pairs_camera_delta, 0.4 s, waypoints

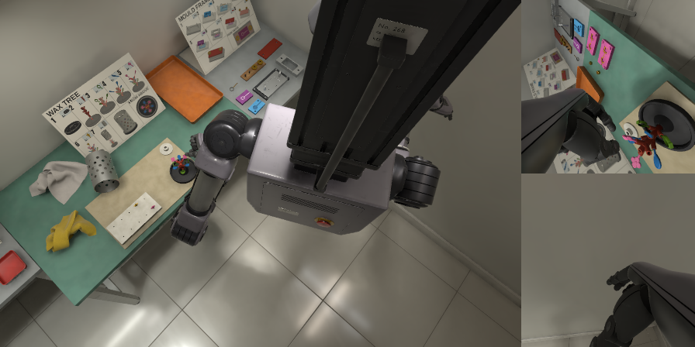R 673 -241 1392, -1 34 94, 95 -29 12, 96, tips 15 -12 123, 26 105 124, 5 106 125, -16 106 122, -40 102 103. L -289 -90 1420, -85 18 50, -28 64 -71, 5, tips 15 -32 125, 22 -61 126, 5 -44 74, -11 -40 66, -27 -38 59. Base. Camera 1432, 4 -39 -92

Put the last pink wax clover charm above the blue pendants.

R: position x=+0 y=+0 z=+0 | L: position x=-22 y=+38 z=-31 rotation rx=+8.0 ry=-5.1 rz=-14.8 grip=+1 thumb thumb_x=+0 thumb_y=+0 thumb_z=+0 index index_x=+0 index_y=+0 index_z=+0 middle middle_x=+0 middle_y=+0 middle_z=-1 ring ring_x=+0 ring_y=+0 ring_z=+0 little little_x=+0 little_y=+0 little_z=+0
